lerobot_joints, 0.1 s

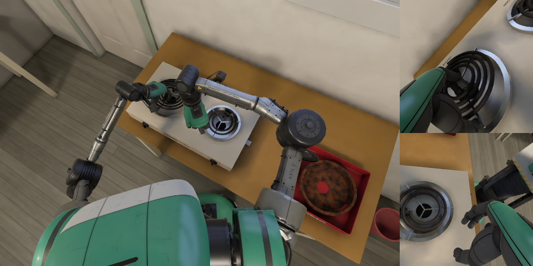R joints 100 31 -86 97 -75 104 49, 451 -76 181, 34 14 -93, -88 -29 -37, 46, tips 15 16 124, 24 77 126, 6 77 125, -10 40 66, -21 39 59. L joints 52 25 -37 91 50 -79 -6, 575 84 90, -3 4 -100, -72 69 5, 40, tips 15 -10 123, 23 -69 124, 6 -61 121, -10 -43 56, -22 -41 51. Torso joints 243. Base. Camera 129 -112 888, 35 4 -94, -3 -100 -6
{"right_j1.pos": 100.0, "right_j2.pos": 30.7, "right_j3.pos": -86.2, "right_j4.pos": 96.7, "right_j5.pos": -74.7, "right_j6.pos": 104.3, "right_j7.pos": 49.2, "right_grip.pos": 47, "right_thumb_x.pos": 14.9, "right_thumb_y.pos": 16.4, "right_thumb_z.pos": 124.3, "right_index_x.pos": 23.8, "right_index_y.pos": 76.9, "right_index_z.pos": 125.6, "right_middle_x.pos": 6.0, "right_middle_y.pos": 77.1, "right_middle_z.pos": 125.0, "right_ring_x.pos": -10.1, "right_ring_y.pos": 39.8, "right_ring_z.pos": 66.1, "right_little_x.pos": -21.3, "right_little_y.pos": 39.3, "right_little_z.pos": 59.5, "left_j1.pos": 52.1, "left_j2.pos": 25.1, "left_j3.pos": -37.3, "left_j4.pos": 91.0, "left_j5.pos": 49.8, "left_j6.pos": -78.8, "left_j7.pos": -6.4, "left_grip.pos": 42, "left_thumb_x.pos": 15.3, "left_thumb_y.pos": -10.2, "left_thumb_z.pos": 123.2, "left_index_x.pos": 23.4, "left_index_y.pos": -69.4, "left_index_z.pos": 124.3, "left_middle_x.pos": 5.7, "left_middle_y.pos": -60.7, "left_middle_z.pos": 120.6, "left_ring_x.pos": -10.1, "left_ring_y.pos": -43.1, "left_ring_z.pos": 56.0, "left_little_x.pos": -21.8, "left_little_y.pos": -41.5, "left_little_z.pos": 51.2, "t1.pos": 242.5, "forward.pos": 0.0, "left.pos": 0.0, "turn_left.pos": 0.0}

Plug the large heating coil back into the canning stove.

{"right_j1.pos": 100.0, "right_j2.pos": 30.8, "right_j3.pos": -86.3, "right_j4.pos": 96.7, "right_j5.pos": -74.7, "right_j6.pos": 104.3, "right_j7.pos": 49.2, "right_grip.pos": 48, "right_thumb_x.pos": 14.5, "right_thumb_y.pos": 16.9, "right_thumb_z.pos": 124.5, "right_index_x.pos": 23.7, "right_index_y.pos": 76.8, "right_index_z.pos": 124.8, "right_middle_x.pos": 6.0, "right_middle_y.pos": 77.0, "right_middle_z.pos": 125.0, "right_ring_x.pos": -10.2, "right_ring_y.pos": 39.7, "right_ring_z.pos": 66.1, "right_little_x.pos": -21.0, "right_little_y.pos": 39.4, "right_little_z.pos": 59.5, "left_j1.pos": 51.5, "left_j2.pos": 25.5, "left_j3.pos": -37.0, "left_j4.pos": 91.7, "left_j5.pos": 49.6, "left_j6.pos": -78.4, "left_j7.pos": -5.8, "left_grip.pos": 65, "left_thumb_x.pos": 15.4, "left_thumb_y.pos": -3.2, "left_thumb_z.pos": 124.3, "left_index_x.pos": 23.4, "left_index_y.pos": -87.4, "left_index_z.pos": 125.2, "left_middle_x.pos": 5.7, "left_middle_y.pos": -81.7, "left_middle_z.pos": 124.6, "left_ring_x.pos": -10.1, "left_ring_y.pos": -40.1, "left_ring_z.pos": 60.0, "left_little_x.pos": -20.8, "left_little_y.pos": -39.5, "left_little_z.pos": 56.2, "t1.pos": 242.6, "forward.pos": -0.2, "left.pos": 0.1, "turn_left.pos": 0.0}
